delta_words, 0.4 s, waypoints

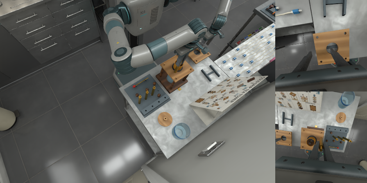R 264 756 506, 0 100 0, -83 0 -56, 18. L 582 1029 860, 0 100 0, -83 0 -56, 82. Base. Camera 1901, 2 92 39, 100 -2 0

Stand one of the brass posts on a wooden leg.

R right 100 up 9 away 43 tipaway 0 close 8 L right 0 tipaway 0 B500500500
